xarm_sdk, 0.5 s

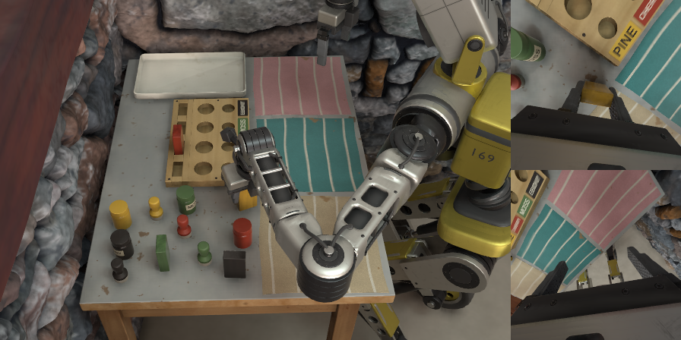R 345 -61 197, 0 0 -100, 0 -100 0, 110. L 342 325 42, 22 -15 -96, -56 -83 0, 43. Base. Camera -120 994 1004, 37 -57 -74, -84 -54 0
right.set_servo_cartesian([344.7, -60.6, 196.6, -179.9, 0.0, -0.1])
right.set_gripper_position(850)
left.set_servo_cartesian([341.7, 325.0, 41.9, 180.0, -15.3, -33.8])
left.set_gripper_position(335)
base.move(0.0, 0.0, 0.0)

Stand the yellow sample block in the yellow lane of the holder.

left.set_servo_cartesian([342.6, 325.3, 70.6, 180.0, -15.2, -33.5])
left.set_gripper_position(234)
base.move(0.3, 0.0, 0.0)
